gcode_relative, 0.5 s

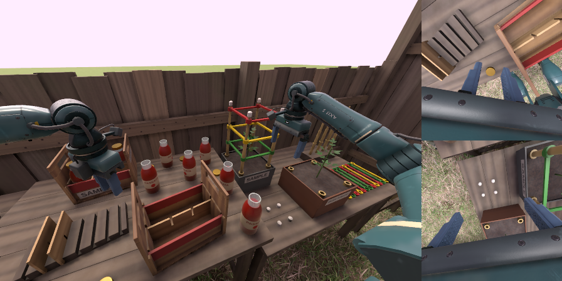R 460 -459 264, -1 0 -100, 100 0 -1, 110. L 461 140 255, 1 0 -100, -64 -77 0, 36. Base. Camera 115 -30 563, 82 -29 -50, -33 -94 0

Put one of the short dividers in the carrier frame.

T2 G91 G1 X17.0 Y117.7 Z-0.2 A-0.2 B0.2 C28.7 S40.6
